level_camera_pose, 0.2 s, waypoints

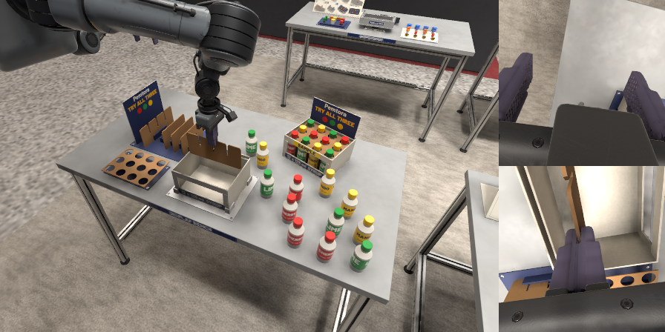R -118 626 788, 0 100 0, -42 0 -91, 2. L -489 541 1456, 4 100 5, 92 -2 -38, 94. Base. Camera 826, 1 68 73, 100 -1 0
R470657447500600500458500409002 L378635614504600505592498462094 B500500500

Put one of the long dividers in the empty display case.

R471671447500600500459500409000
